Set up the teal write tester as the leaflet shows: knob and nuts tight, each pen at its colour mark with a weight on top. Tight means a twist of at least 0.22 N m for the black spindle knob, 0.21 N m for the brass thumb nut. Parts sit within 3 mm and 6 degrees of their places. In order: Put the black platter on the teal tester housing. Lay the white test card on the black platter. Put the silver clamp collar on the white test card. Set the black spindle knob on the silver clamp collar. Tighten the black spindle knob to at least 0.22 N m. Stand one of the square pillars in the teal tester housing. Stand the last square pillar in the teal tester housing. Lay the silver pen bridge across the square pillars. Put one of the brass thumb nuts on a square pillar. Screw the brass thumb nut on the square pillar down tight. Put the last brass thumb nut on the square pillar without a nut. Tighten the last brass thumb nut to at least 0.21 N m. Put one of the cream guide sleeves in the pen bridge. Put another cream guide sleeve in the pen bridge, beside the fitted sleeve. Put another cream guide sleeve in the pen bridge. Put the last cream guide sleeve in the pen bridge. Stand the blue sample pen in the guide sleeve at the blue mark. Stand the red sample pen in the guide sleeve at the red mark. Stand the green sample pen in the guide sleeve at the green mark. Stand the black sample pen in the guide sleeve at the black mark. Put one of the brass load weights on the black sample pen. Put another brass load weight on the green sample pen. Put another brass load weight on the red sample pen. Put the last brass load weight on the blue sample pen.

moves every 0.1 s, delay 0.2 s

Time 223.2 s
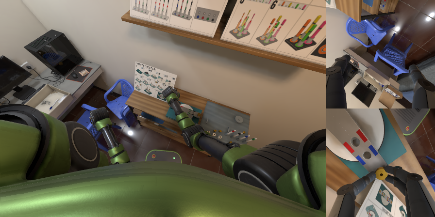C564 R522717369495600499407495464017t500483644i512517646m488516646e539644284 L391692318465582545487544411126t500575645i512426647m488426647e455653235

R501498497499577499500m500492497
R500498496499577499500
R500498496499577500500t500510497i500492498m500493498
R500498496499577500500
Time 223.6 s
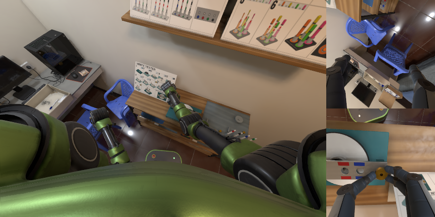C564 R522717369496600503413495549017t500482644i512517646m488516646e536635297 L391692318465582545487544411126t500575645i512426647m488426647e455653235

R499498497499577501500
R499498497499577501500t500509497
R499498498499577501500t500508497i500493497m500494498
R499498498499577501500
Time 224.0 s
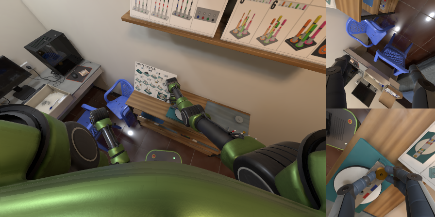C564 R521717368501600505495495600018t500482645i512517646m488517646e539630304 L391692318465582545487544411126t500575645i512426647m488426647e455653234

R499498499499577501500t500507498i500494498m500495498
R498499499499577501500
R498499499499577501500
R499499500500578502500
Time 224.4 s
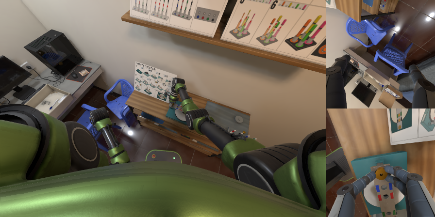C564 R521717369505600503574495567018t500482645i512517646m488517646e545636298 L391692318465582545487544411126t500575645i512426647m488426647e455653234

R499498500500578502500
R500499500501577501500
R500499500501576501500
R501499500501575501500
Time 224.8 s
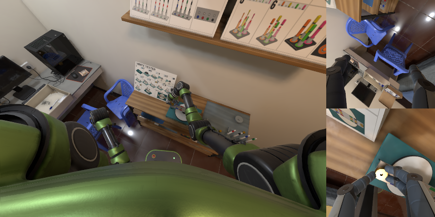C564 R521717369505600498599495484018t500482645i512517646m488517646e549645285 L391692318465582545487544411126t500575645i512426647m488426647e455653235

R501499500501570501500
R501499499501561501500
R501499499502547500500t500504499i500497499m500497499
R501499499502529500500t500501500i500499500m500499500
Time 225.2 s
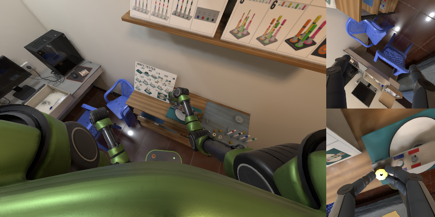C564 R521717369502600495564495423018t500482645i512517646m488517646e549649274 L391692318465582545487544411126t500575645i512426647m488426647e455653235

R501499499501514499500t500499500i500501500m500502500
Rt500497500i500503500m500503500
Rt500496500i500504500m500504500
Rt500493500i500508500m500507500
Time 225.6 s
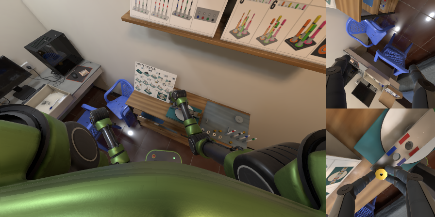C564 R521717370501600496543496410022t500480645i512519647m488518646e548650272 L391692318465582545487544411126t500575645i512426647m488426647e455653235

Rt500493500i500508500m500507500
Ri500506500m500506500
Rt500497500
R500499499500499500500
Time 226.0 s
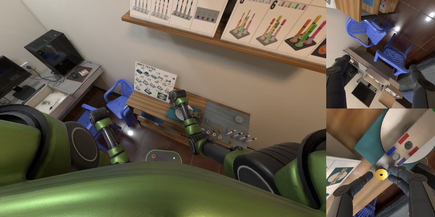C564 R521717369501600496543496410037t500473645i512527647m488526646e548650272 L391692318465582545487544411126t500575645i512426647m488426647e455653235

R500494499500494500500
R500489499500486500500
R500486500500471500500
R499487500500457500500
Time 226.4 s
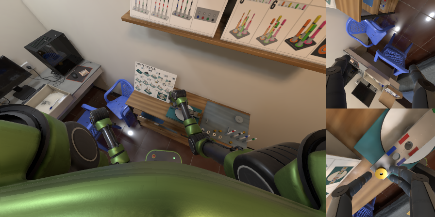C564 R521715369502600496548496412038t500472645i512528647m488527646e548650272 L391692318465582545487544411126t500575645i512426647m488426647e455653235

R499491502500443500500
R499495502500435501500
R499498503500430501500
R499498503500428501500
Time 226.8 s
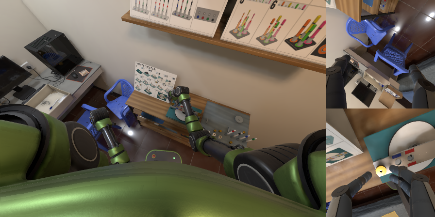C564 R521712370505600498588495453039t500472645i512528647m488527646e549648278 L391692318465582545487544411126t500575645i512426647m488426647e455653235

R498499503500427501500
R498498503499427501500
R499498502499427501500
R499498501499427500500
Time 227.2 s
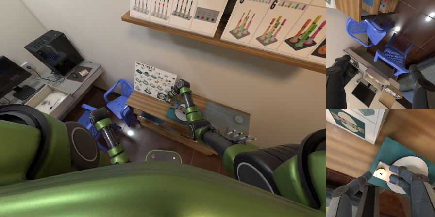C564 R520713371505600502594495534039t500472645i512528647m488527646e548641292 L391692318465582545487544411126t500575645i512426647m488426647e455653235

R500498500499428500500
R500498500499428500500
R501498499499428500500
R501498498499427499500
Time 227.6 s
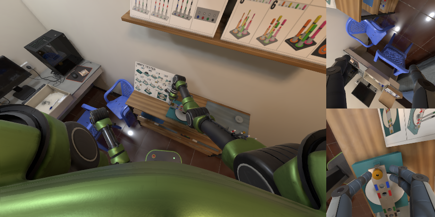C564 R520712372501600505528495596039t500472645i512528647m488527646e543630305 L391692318465582545487544411126t500575645i512426647m488426647e455653234

R501499497499427499500
R501499497499427498500
R502499497500427499500
R503499496500427499500
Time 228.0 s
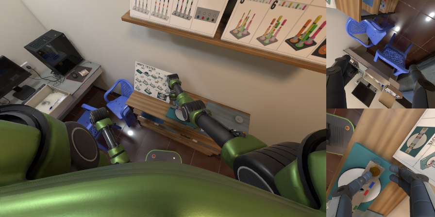C564 R520712372497600504456495590039t500472645i512528647m488527646e537626307 L391692318465582545487544411126t500575645i512426647m488426647e455653234

R503499496501427499500
R503499495501427499500
R503499495501427499500
R503499495501427499500
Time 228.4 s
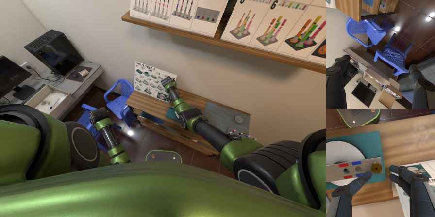C564 R521712371495600501404495527039t500472645i512528647m488527646e536635297 L391692318465582545487544411126t500575645i512426647m488426647e455653235

R502499495502427499500
R502500496502428499500
R502503496502433499500
R502506497502440500500t500503500i500497500m500498500
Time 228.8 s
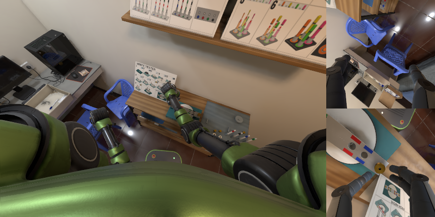C564 R521712370496600497416495447039t500472645i512528647m488527646e540645282 L391692318465582545487544411126t500575645i512426647m488426647e455653235

R502510498502456500500t500505499i500496499m500497500
R501512498502472500500t500502500i500498500m500498500
R500510499501486500500t500505500i500495500m500495500
R500506498500495501500
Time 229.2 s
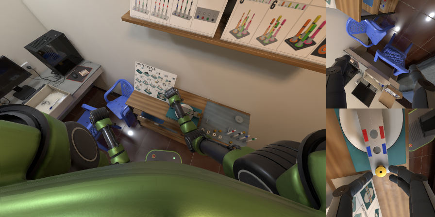C564 R521716370499600497460496409033t500475645i512525646m488525646e544649275 L391692318465582545487544411126t500575645i512426647m488426647e455653235

Rt500504500i500495500
Rt500505500i500495500m500496500
R501500499i500495500m500496500
Rt500501500
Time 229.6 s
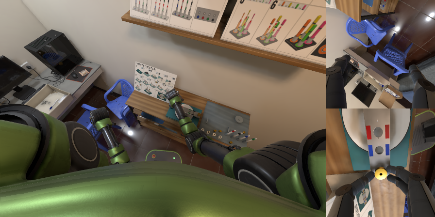C564 R521717369498600496462496408023t500480645i512520646m488520646e544649274 L391692318465582545487544411126t500575645i512426647m488426647e455653235

Rt500506498i500496499m500497499
Rt500513494i500490496m500492497
R501499499500507500500t500515494i500489496m500491497
R501499499500521500500i500489496m500491497
R501498499500539500500i500489496
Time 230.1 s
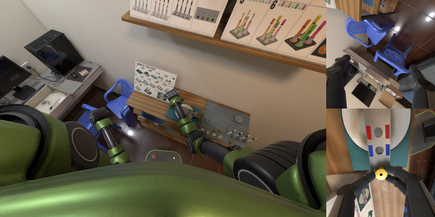C564 R521717369498600496460496408018t500482644i512518646m488517645e544649274 L391692318465582545487544411126t500575645i512426647m488426647e455653235

R502498499500556500500
R502498498500568499500t500511496i500490497m500493498
R502498498500574499500t500509497i500492497m500495498
R502498498500576499500t500510497i500491497m500494498
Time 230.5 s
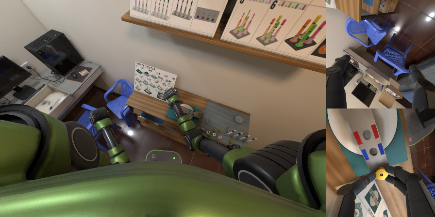C564 R522717369496600497425495435017t500483644i512518646m488516645e540645281 L391692318465582545487544411126t500575645i512426647m488426647e455653235

R501498497500577499500t500512496i500490497m500492498
R501498497499577499500i500489496
R500498496499577499500
R500498496498577500500i500490497
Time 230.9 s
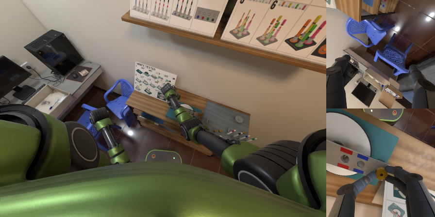C564 R522717369495600503404495527017t500482644i512517646m488516646e536637294 L391692318465582545487544411126t500575645i512426647m488426647e455653235

R499498496498577500500t500511496m500493498
R499498497498577501500i500491497
R499498497499577500500t500510497m500494498
R499498498499577500500i500492497
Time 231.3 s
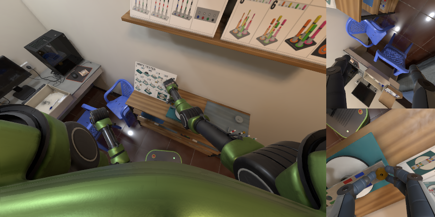C564 R521717368498600505450495587017t500483644i512517646m488516646e538629304 L391692318465582545487544411126t500575645i512426647m488426647e455653234

R499498498499577501500
R499498499499577501500t500509497
R498499499500577501500m500495498
R498499500500577501500t500508497i500493497
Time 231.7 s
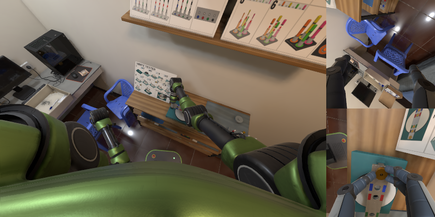C564 R521717368503600504546495589018t500482645i512518646m488517646e544633301 L391692318465582545487544411126t500575645i512426647m488426647e455653234

R499499500500578501500
R499499500500578502500
R500499500501577501500
R500499500501576501500t500509497i500491498m500493498
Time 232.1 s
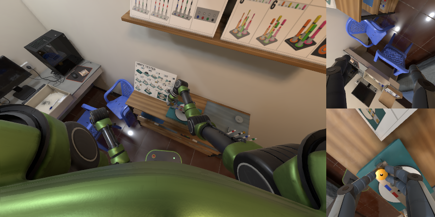C564 R521717369505600501595495530018t500482645i512518646m488517646e548642289 L390692318465582545487544411126t500575645i512426647m488426647e455653235

R501499500501575501500t500510497
R501499500501571501500i500491497
R501499499502562501500t500509497
R501499499502549500500t500506498i500495498m500496499
